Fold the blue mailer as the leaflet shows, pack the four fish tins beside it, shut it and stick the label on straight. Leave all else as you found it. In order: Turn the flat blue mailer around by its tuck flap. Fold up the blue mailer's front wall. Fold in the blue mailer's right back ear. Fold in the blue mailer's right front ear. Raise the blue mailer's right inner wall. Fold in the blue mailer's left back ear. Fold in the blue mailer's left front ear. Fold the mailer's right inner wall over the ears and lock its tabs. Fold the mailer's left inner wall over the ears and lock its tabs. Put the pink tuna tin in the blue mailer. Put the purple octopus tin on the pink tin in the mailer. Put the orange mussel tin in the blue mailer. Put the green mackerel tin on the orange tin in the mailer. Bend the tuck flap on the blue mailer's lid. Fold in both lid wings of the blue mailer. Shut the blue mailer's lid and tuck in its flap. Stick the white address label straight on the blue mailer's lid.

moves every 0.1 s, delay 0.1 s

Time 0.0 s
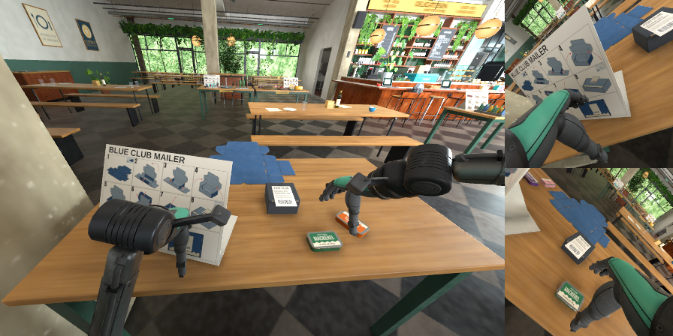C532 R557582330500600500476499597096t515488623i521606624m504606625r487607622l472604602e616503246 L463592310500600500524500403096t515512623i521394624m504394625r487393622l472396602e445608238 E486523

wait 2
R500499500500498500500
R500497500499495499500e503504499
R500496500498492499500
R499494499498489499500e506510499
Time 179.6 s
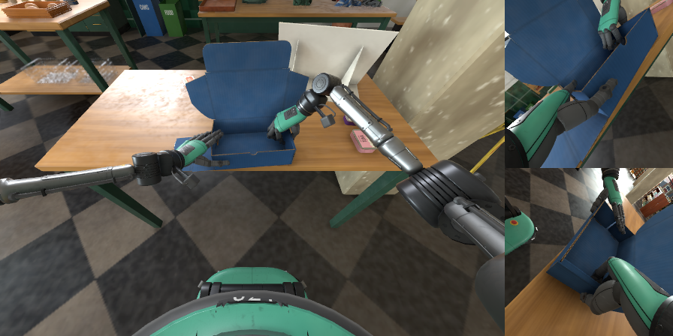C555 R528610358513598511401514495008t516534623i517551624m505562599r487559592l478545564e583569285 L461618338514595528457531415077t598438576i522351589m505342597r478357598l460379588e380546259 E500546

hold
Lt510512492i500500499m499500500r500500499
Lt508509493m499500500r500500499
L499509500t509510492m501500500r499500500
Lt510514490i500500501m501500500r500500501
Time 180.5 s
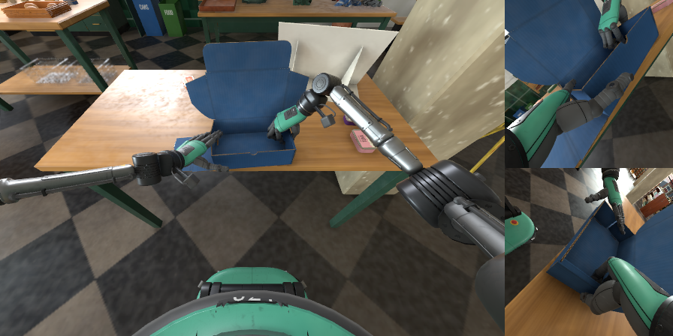C555 R528610358513598511401514495008t516534623i517551624m505562599r487559592l478545564e583569284 L460619338514595527457531415096t617463555i522349586m505342597r477357599l460379588e380546259 E500546

Lt504516492
Lt503516490
Lt502515488
hold
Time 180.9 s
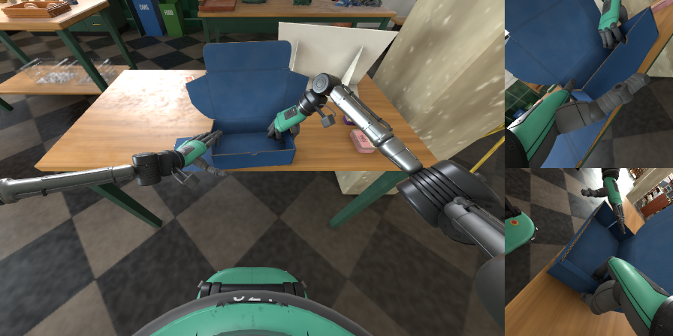C555 R528610358513598511401514495008t516534623i517551624m505562599r487559592l478545564e583569284 L460619338514595527457531415096t622483544i522348584m505342597r477357599l460379588e380546259 E500546

Lt501506495i500501502
L501497497
L503479492498501501500t500502498
L511465487499504501500t500502499
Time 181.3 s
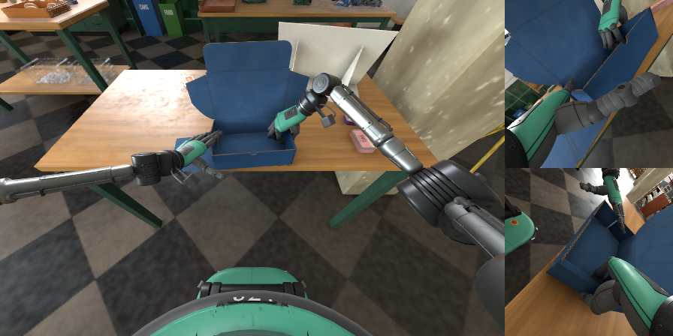C555 R528610358513599511401514495008t516533623i517551624m505562599r487559592l478545564e583569284 L461616336514596526457529415096t622489539i522349586m505342597r478357599l460379588e379545258 E500546

L522461483500508501500
L532467479500512501500t500502499e501485506
L537472478500515500500t499508503
L539475478500515500500t498510502
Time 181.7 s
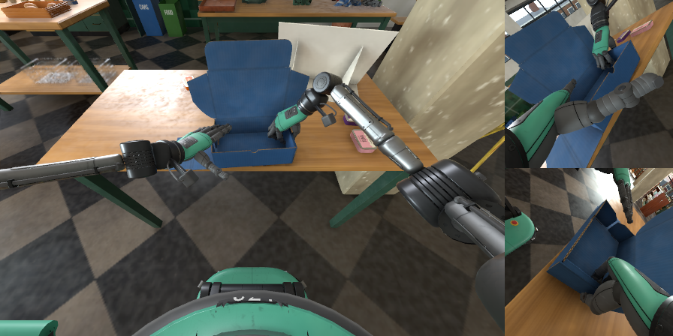C555 R528610358513599510401514495008t516533623i517551624m505562599r487559592l477545565e583569284 L472602329517596524445530422096t622493539i522349586m505342597r478357599l460379588e379539259 E500546

L539476477499515500500t498510503
L531480482499512500500t497508503
L516489491
Lt499503502
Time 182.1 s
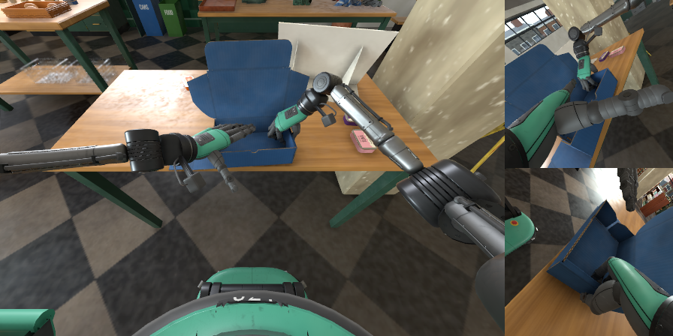C555 R528610358513599510401514495008t516533623i517551624m505562599r487559592l477545565e583569284 L484595322520596521433529432096t619505543i522349586m505342597r478357599l460379588e381536264 E500546

L500500500t500500499
Lt500500499
L502501501500502500500t500501501
L512502506500510500500t500501500
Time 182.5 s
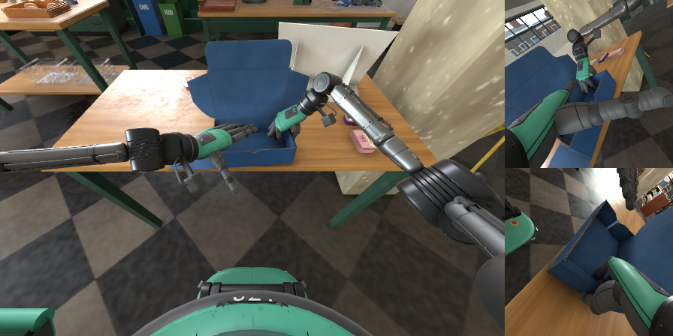C555 R528610358513599510401514495008t516533623i517551624m505562599r487559592l477545565e583569284 L484595322520596520432529432096t619504543i522349586m505342597r478357599l460379588e381536264 E500546

L522503510500519500500t500501500
L527504513500523500500t499503500e523476532
L528503512500522500500e530460535
L522502511500518500500e533456531
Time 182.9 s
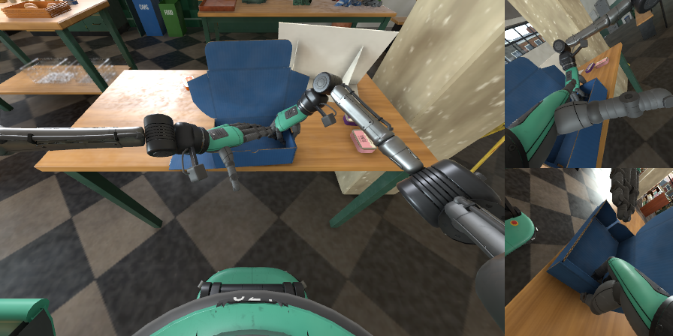C555 R528610358513599510401514495008t516533623i517551624m505562599r487559592l477545565e583569284 L494596326525596514416529454096t619506545i522349586m504342597r478357599l460379588e390527275 E500546

L515501509500513500500
L511501509500510500500
L510502506500509500500
L510503505500509500500
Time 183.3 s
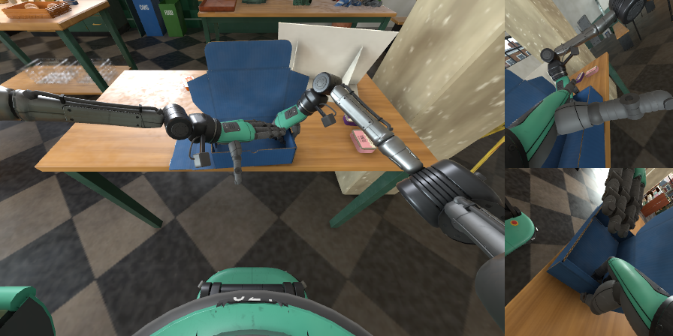C555 R528610358513599510401514495008t516533623i517551624m505562599r487559592l477545565e583569284 L499597329527596510410528468096t619506545i522349586m504342597r478357599l460379588e396525282 E500546

L514504506500508499500
L520510508
L525515509
L526518510
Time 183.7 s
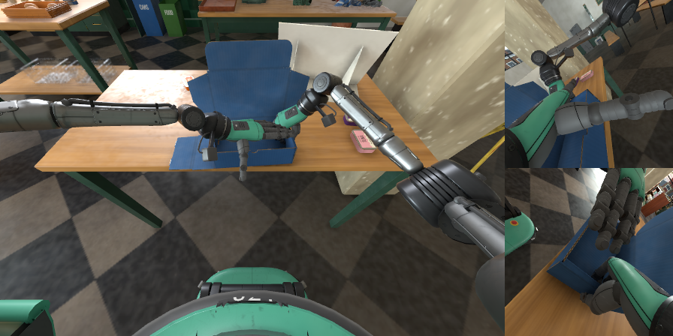C555 R528610358513599510401514495008t516533623i517551624m505562599r487559592l477545565e583569284 L507600332528596507408529474096t619506545i522349586m504342597r478357599l460379588e401533286 E500546

L523520510e525508516
L515525509
L509530506
L506531503
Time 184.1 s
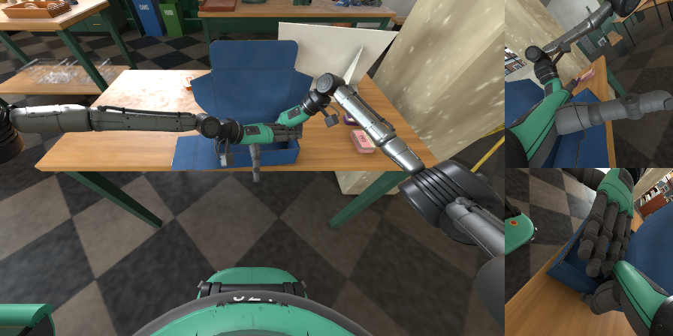C555 R531611359511599510401512496008t515533623i517551624m505562599r487559592l479545563e584569284 L512607336532594513410535474096t619506545i522349586m504342597r478357599l465371578e406538290 E500546

L505529502
L504529501
L504528501
L503527500
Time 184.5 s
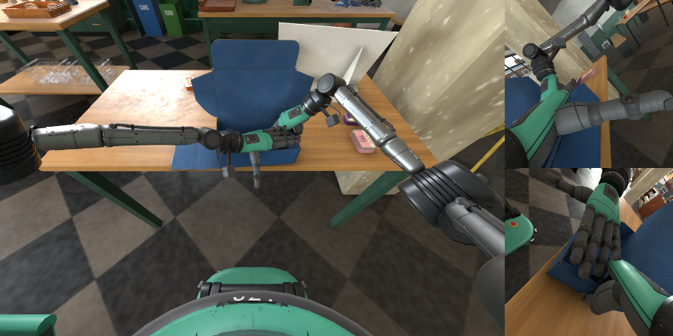C555 R531611359511599509401511496008t515533623i517551624m505562599r487559592l479546563e584569285 L513612336536592517411539475096t619506545i522349586m504342597r478357599l465365566e406543289 E500546

L503526500
L503526500
L503525500
hold
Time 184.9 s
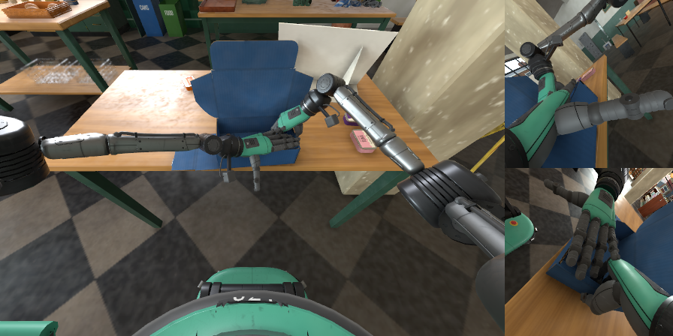C555 R531611359512599510401513496008t515533623i517551624m505562599r487559592l479546563e584569285 L513615337537591519412541476096t619506545i522349586m504340593r478357599l464363559e406548288 E500546

hold
hold
Rt500498500i500500499m499511507r500510507l498501507 L503521500
Rt500497500i499508500
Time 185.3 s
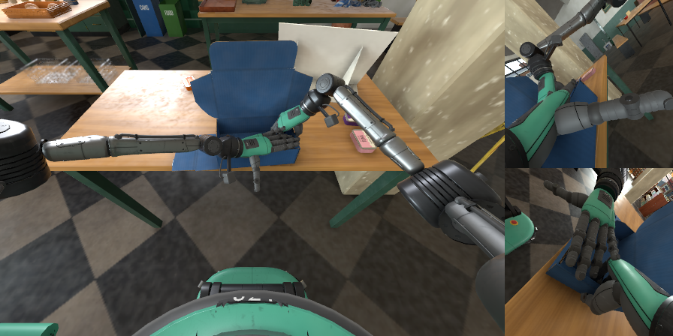C555 R531611359513599510401513496010t515533623i517551624m505564601r487561594l478545562e584569285 L513615337538591520412542477096t619506545i522349586m504340593r478357599l464363559e406549288 E500546

Rt500496500m499512506r500511506
Rt500498500i498510501m499509505r500508505l498502507 L503521500
Rt501501500i499506502m499507505r500506505
Rt500502500i499500501m499505504r500504504l498502507
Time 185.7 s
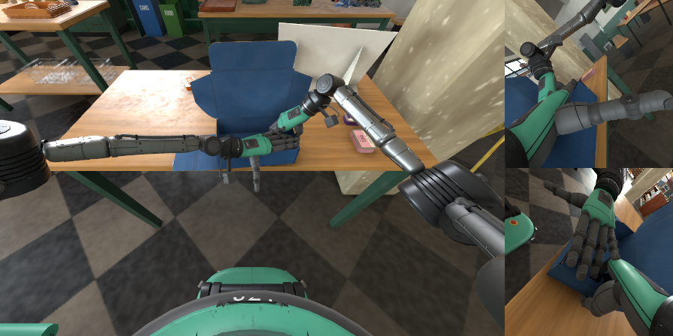C555 R531611359512599510401513496026t515530624i515562625m503579610r487574603l477547562e584569285 L513615337538590520412542477096t619506545i522349586m503340593r478357599l465363559e406549288 E500546

Ri500497500m500504504r500503504l498502507 Li500500501
Rt500502500m500504504r500503504 Li500501501
Rt501506498i500498500m500504504r500504504l498502507
Rt502510496m500504504r500504504l499504507 Li500501502
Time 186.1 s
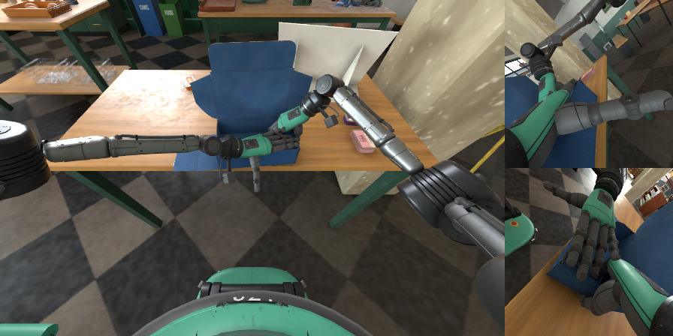C555 R531612359512599508401512496026t515530624i516558624m503584615r487579608l475549569e583569284 L513615337538591519412541477096t619506545i522349585m505339592r478357599l464364560e406549287 E500546

Rt501511496i500499501m500504504r499504504l500504507
Rt502513495m500504503r499504503l500502505
Rt502515495i500499501m499505503r499505503l501499504
Rt498491500i499508500m499505503r500505503l501498504
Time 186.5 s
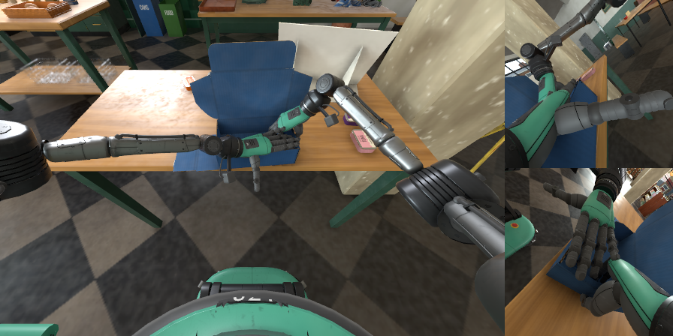C555 R531612359512599507401512496027t515531623i516558625m503589620r486584613l475552577e583569285 L513615337537591519412541477096t619506545i522349586m505339592r478357599l464363560e406549287 E500546

Rt497482500m499504502r500505503l501499504 Li500501502
Rt497481500i499508500m500502501r500505502l500500504
Rt498487500i499508499m500502502r500505502l500500504
Rt500498500i499508499m500503503l500500504
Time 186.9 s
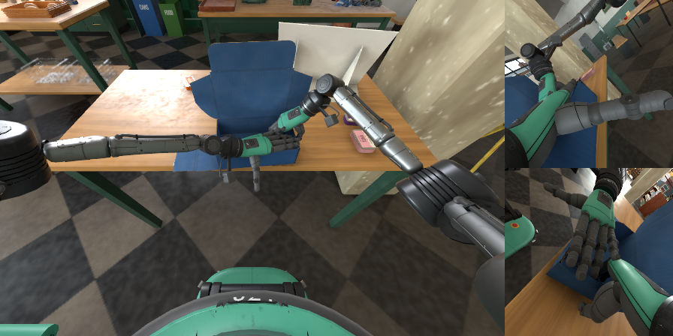C555 R531612359512599507401512496049t512513623i516561623m502592621r486591616l476551582e583569285 L513615337537591519412541477096t619506545i522349586m505339592r478357599l464364560e406549287 E500546

Rt501504500i499509499m501503503l500500504
Rt501505501i498513501l500501504
Ri498512501m501505503l500501504
Ri499508501m501506502l500502504
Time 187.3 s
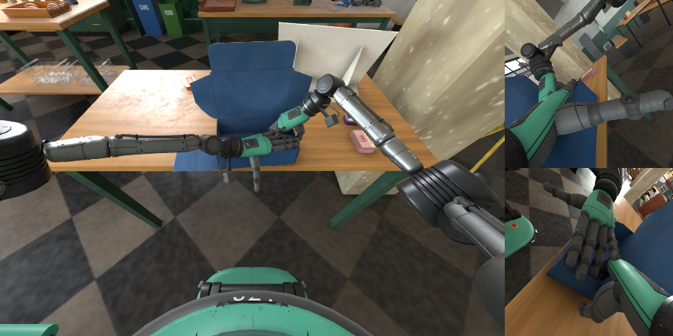C555 R531612359511599508401511496051t513517624i514573623m502592622r486593617l476552588e583569285 L513615337537591519412541477096t619506545i522349586m504339592r478357599l465363560e406549287 E500546

Ri499508502m500507502l500502504
Rt500501500m500508501l500502504
Rm499509500l500502504
Ri499507501l500503504
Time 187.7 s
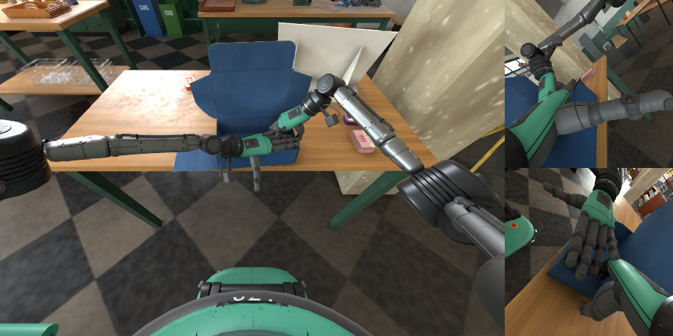C555 R531611359511599508401512496052t513518624i514576624m502595623r486593617l476554593e583569285 L513615337537591519412541477096t619506545i522349586m504340593r478357599l465363560e406549288 E500546

Ri499508501m499507499l500503504 L502519499
Ri499509501m499502499l500503504 L504508497
Ri498510501m500497499l500503503 L506496496e520465518
Ri498512501m500493499l500503503 L509485496e521457518
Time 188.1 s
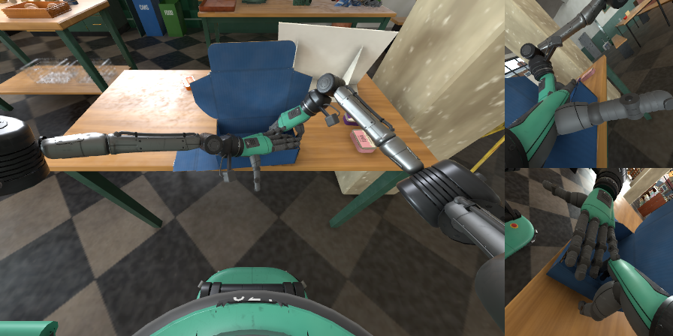C555 R531611359511599507401511496054t513518624i514575624m501600622r486593617l476558598e583569285 L514613336537591517412540476096t619506545i522349587m504341595r478357599l463364562e406547288 E500546

Ri498513501m501495500l500503503 L508478497e518459514
Ri498513500l500502503 L497479498491502510500e505472505
R491495498i499506499l500502503 L482481500e492485496
R495482499i500499499l500502503 L471481502e481493488
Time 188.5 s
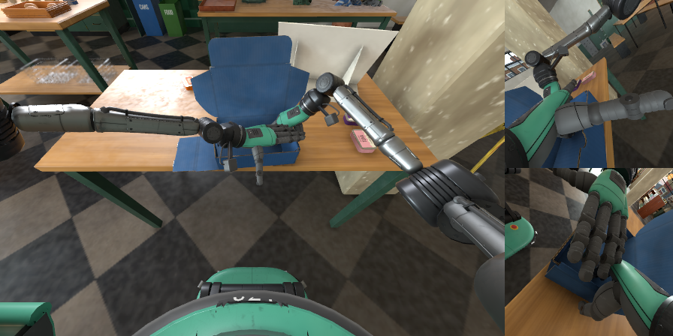C555 R529610358511599507401511495057t513518624i512587625m502595622r486593617l476563603e582569284 L512604334531594512409533474096t619506545i522350588m504342597r478357599l463376584e405533289 E500546

R498467499m500499501l500502503 L470479501e478495485
R500459500i500499499l499503502 L480487499e486496490
R501459500t501501499l498505502 L492495499
R502458501t501503499l498506502
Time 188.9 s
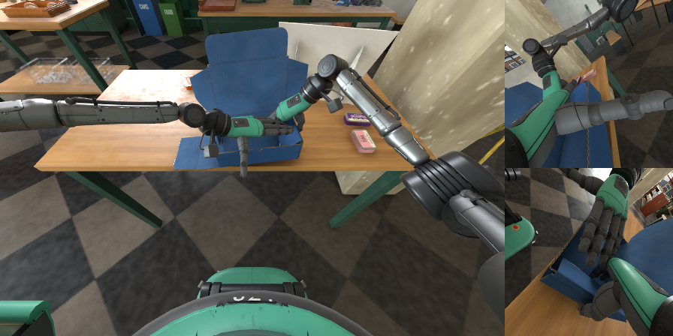C555 R529596358513599509401514495057t513517624i513585624m502594622r486593617l475567606e584564287 L504598334528595509408530474096t619506545i522350588m504342597r478357599l460379588e400532285 E500546

R505461500t502503498l499505502
R514466498t500499500m501500501r500500502l500504501
R525473497t499496501m502500502r501500503l501504501
R534482496t499495502r501499503l501504501
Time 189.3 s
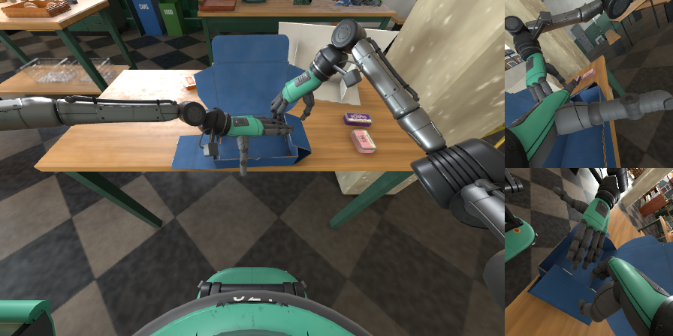C555 R534583357514599509401514495057t514518623i513584624m502594624r486593619l475573608e587559288 L504598334528596508408529474096t619506545i522350588m504342597r478357599l460379588e400532285 E500546

R538488495r501500503l501504501e521492491
R539492495t499498500m501499501l500504501e522493490
R537491496l500504501
R524495497l499504500
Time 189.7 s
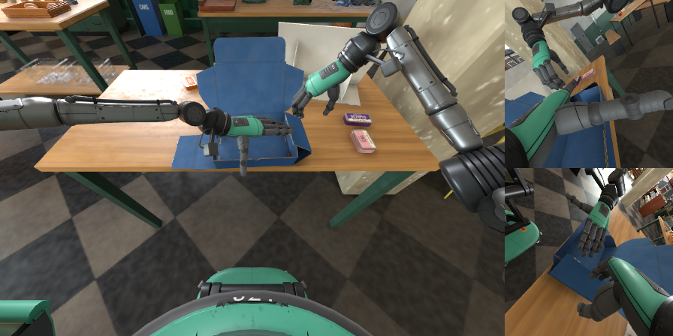C555 R549578356514599509401514495060t513514624i513584624m503595625r487593622l475579609e594556284 L504598334528596508408529474096t619506545i522350588m504342597r478357599l460379588e400532285 E500546

Rl499505500
Rl499505500
R500500500l499504500
Rl499504499
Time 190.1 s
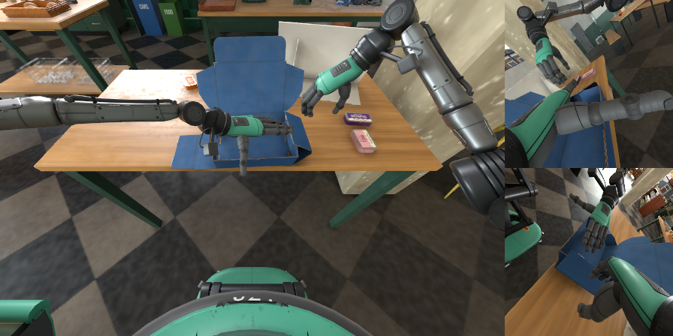C555 R551578355514599509401514495060t513514624i513584624m503595625r487593622l474586609e596556283 L504598334528596508408529474096t619506545i522350588m504342597r478357599l460379588e400532285 E500546

Rl499505499
hold
R499499499 L500499498
R499499498l499503499 L500498498
Rl499503499
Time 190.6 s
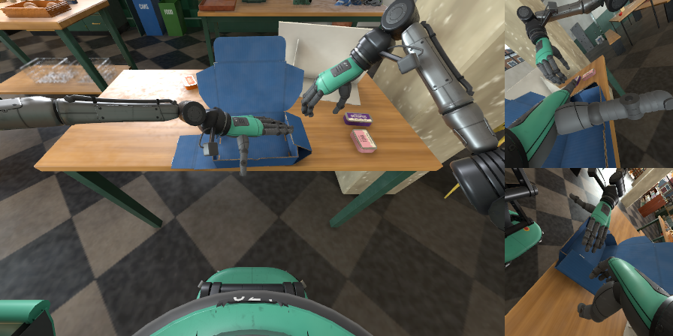C555 R551578355514599509401514495060t513514624i513584624m503595625r487593622l473591608e596556283 L504598334528596508408529474096t619506545i522350588m504342597r478357599l460379588e400532285 E500546

hold
Rl500501500
Rl500501500 L500500500
Rl500501500
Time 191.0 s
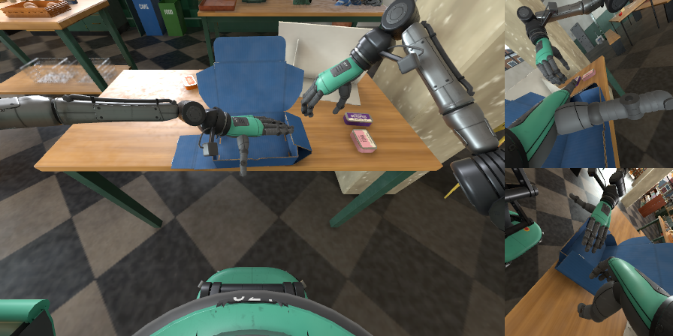C555 R551578355514599509401514495060t513514624i513584624m503595625r487593622l472594607e596556283 L504598334528596508408529474096t619506545i522350588m504342597r478357599l460379588e400531285 E500546

B505499501
B513498502
B522496502
B524496502
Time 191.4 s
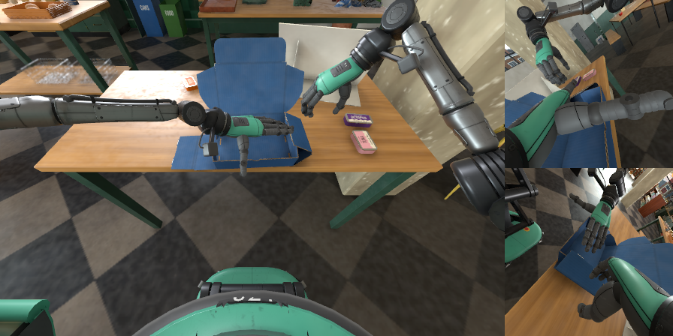C554 R551577355514599509401514495060t513514624i513584624m504595625r487593622l472595607e596556286 L504597334528596508408529474096t619506545i522350588m504342597r478357599l460379588e400532287 E500546

B522496502
B514498502
hold
hold
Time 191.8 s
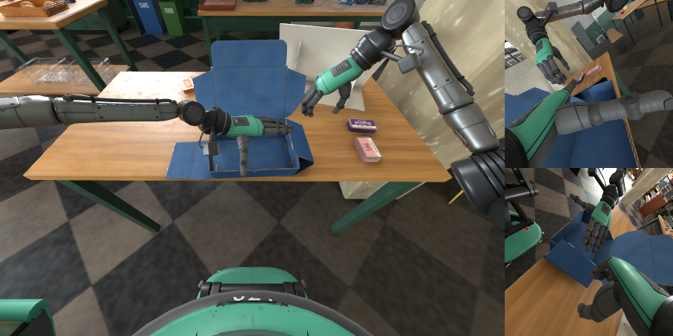C555 R551578355514599508401514495061t513514624i513584624m504595625r487593622l472595607e596556282 L504598333528596507408529474096t619506545i522350588m504342597r478357599l460379588e399531284 E500546

hold
hold
hold
hold
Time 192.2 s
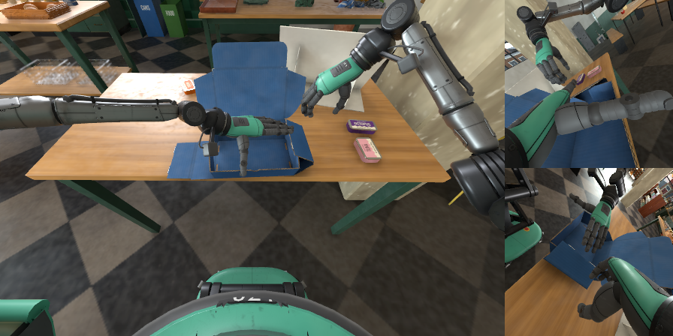C555 R551577355514599509401514495061t513514624i513584624m504595625r487593622l472595607e596556283 L504598334528596508408529474096t619506545i522350588m504342597r478357599l460379588e400531285 E500546

L500499499
hold
hold
hold
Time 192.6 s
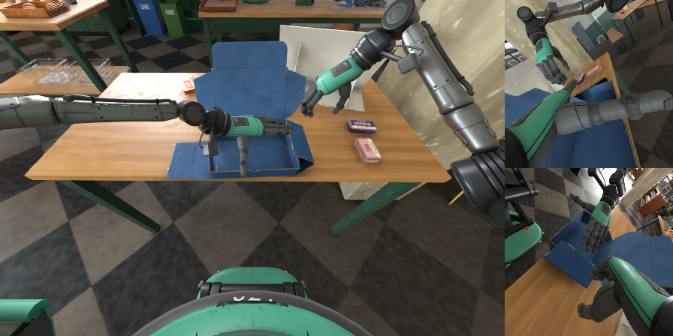C555 R551577355514599509401514495061t513514624i513584624m504595625r487593622l472595607e596556283 L504598334528596508408529474096t619506545i522350588m504342597r478357599l460379588e400531285 E500546

R502500498500500508500t502495501i502501502m501474492r500476495l502484503 L483501504500491500500
R504499495500499516500t502490501i502505502m502449460r502448465l506455493 L465502507500482500500
R506498494500499518500i501507501m503454454r503453446l507445468 L459501508500480500500e492455487
R504498495500499514500t501495500r502476458l502466450 L470500504500485500500e497467491
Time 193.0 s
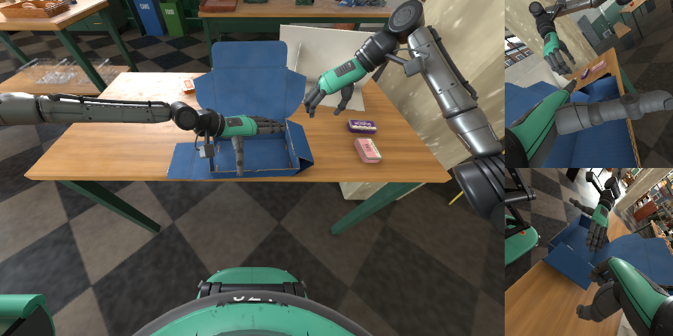C555 R552577354500600509400501494047t514507625i515587626m505553601r488551601l477559608e598559280 L495598335526596512413529460096t619506545i522350588m504342597r478357599l460379588e396521281 E500546

R503500497499500511500l501491463 L480501502500490500500e487499488
R502501498499500509500m500499494 L482502502499491500500e480522485
R502501498499500509500r500500498l501500497 L479502504499490500500e479527483
R502499497500500509500m500500497l501500498 L479499505500490500500e481520482
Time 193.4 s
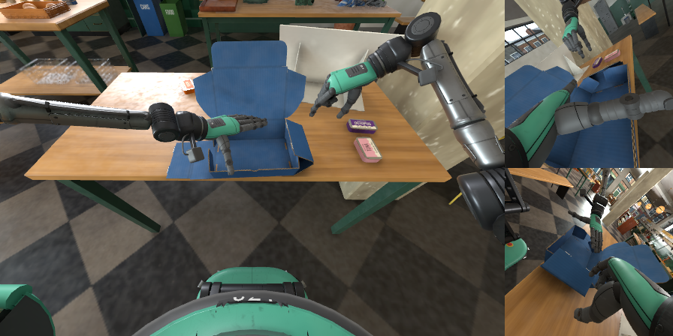C555 R552577352485599508401486494047t515504625i515590626m506544576r490539571l479538563e599561277 L486599337524596515420529447096t619506545i522350588m504342597r478357599l460379588e390524275 E500546

R503500495500499513500r500500498 L472502505500485500500e480523478
R505500494500499519500r500500498 L459502508500478501500
R506501494499499524500r500500498l500500499 L447503511501473501500
R506502493499499526500 L443503512501471500500
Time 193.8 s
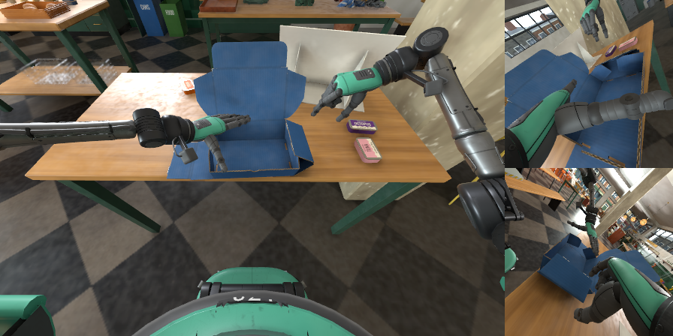C555 R553577351465593507406465493048t515504625i515590626m506544575r490539568l479538561e600566273 L473600340519596521435528429096t619506545i522350588m504342597r478357599l460379588e381534264 E500546

R505503492499499526500l500501499 L457502509500478500500
R505504492499499526500r500501499 L478501505500489500500
R504507493499498526500
R502510493499498526500 L501500500
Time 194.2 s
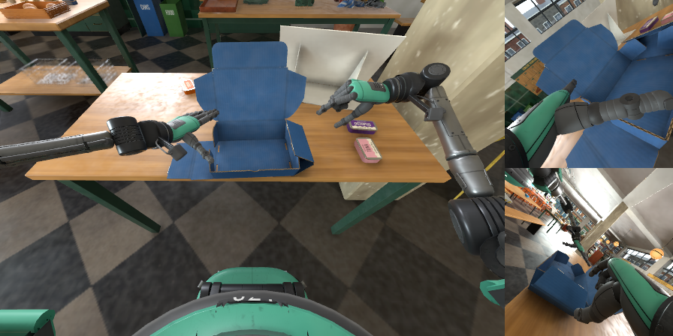C555 R554578348434575506425434493048t515504625i515590626m506544575r490540567l479539560e598574270 L458600343514596526455529416096t619506545i522350588m504342597r478357599l460379588e378537258 E500546

R496520493499499522500
R488532494499499516500
R481542496500499509500
R478547498500500503500e485512500
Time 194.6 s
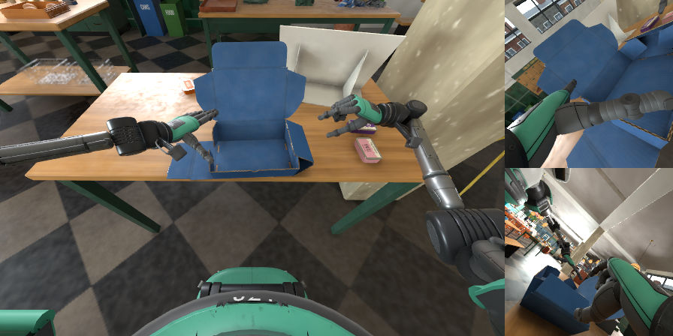C555 R551586345416554503446416492048t515504625i515590626m506544575r490540567l479539560e591581268 L458600343514596526455529416096t619506545i522350588m504342597r478357599l460379588e378537258 E500546

R483537499
R491519499
hold
hold
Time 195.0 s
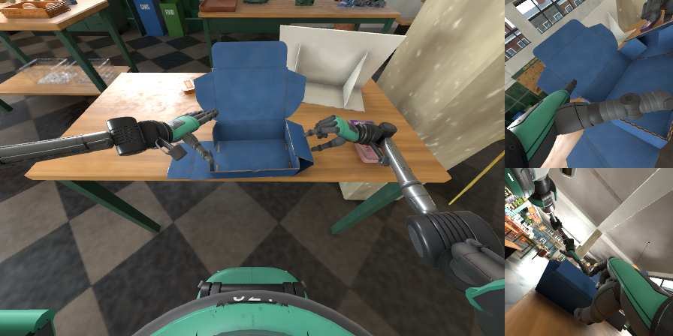C555 R545598345415553503447415492048t515504625i515590626m506544575r490540567l479539560e588583268 L458600343514596526455529416096t619506545i522350588m504342597r478357599l460379588e378537258 E500546

hold
L502509499
L503518499
L503523499
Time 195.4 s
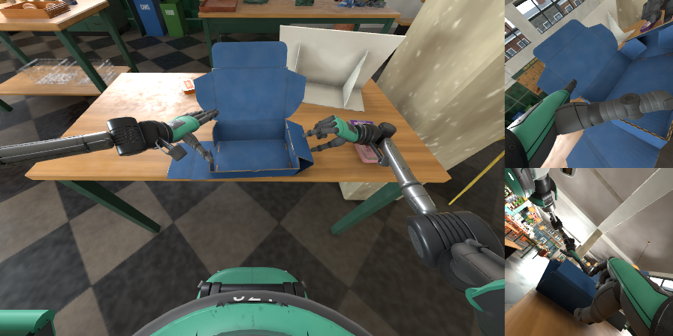C555 R545598345415553503447416492048t515504625i515590626m506544575r490540567l479539560e588583268 L459602343514596525455529416096t619506545i522350588m504342597r478357599l460379588e379538259 E500546

L502521500
L501514499
hold
hold
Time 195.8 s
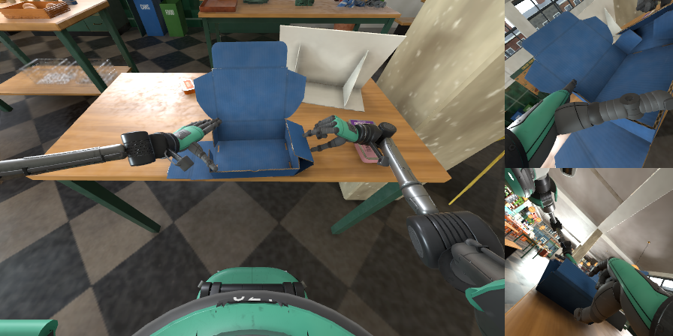C555 R545598345415553503447416492048t515504625i515590626m506544575r490540567l479539560e588583268 L460609343514596526454529416096t619506545i522350588m504342597r478357599l460379588e379541260 E500546

L500499500
hold
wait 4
L500503495e499499499
L500506489e498500496
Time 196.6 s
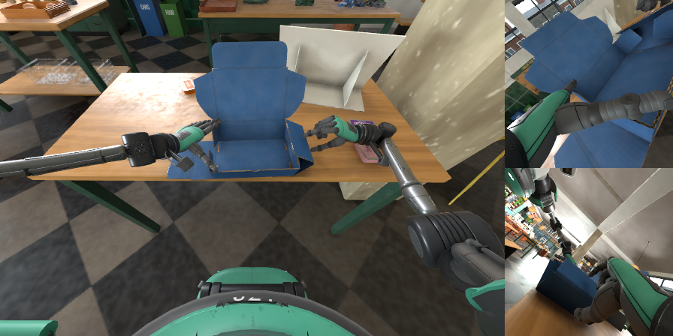C555 R545598345415553503447416492048t515504625i515590626m506544575r490540567l479539560e588583268 L459609343514596526455529416096t619506545i522350588m504342597r478357599l460379588e379541260 E500546

L501508485500499500500
L502507484
L502508484
L502509485
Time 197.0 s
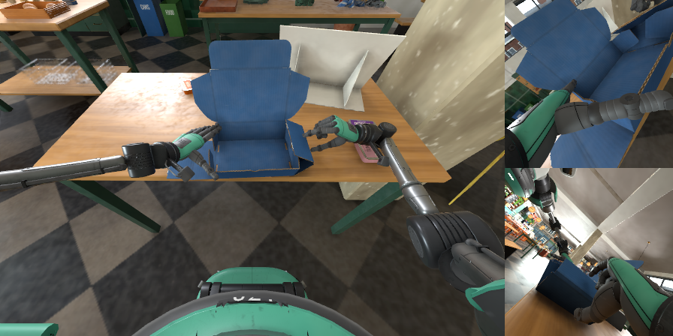C555 R545598345415553503447416492048t515504625i515590626m506544575r490540567l479539560e588583268 L460612337514595526455530416096t619506545i522350588m504341595r478357599l460379588e378542257 E500546

L502510485
L503511486
L502510491
L501509497
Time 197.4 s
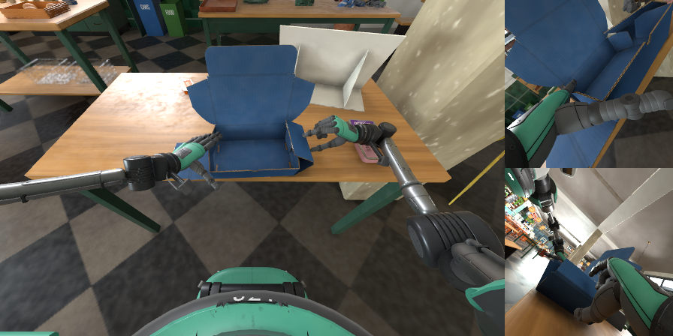C555 R545598345415553503447416492048t515504625i515590626m506544575r490540567l479539560e588583268 L461616331514596526455530416096t619506545i522350587m504342596r478357599l460379588e378544255 E500546

L500509501i500501501
L500509501
L500505501
Li500500501
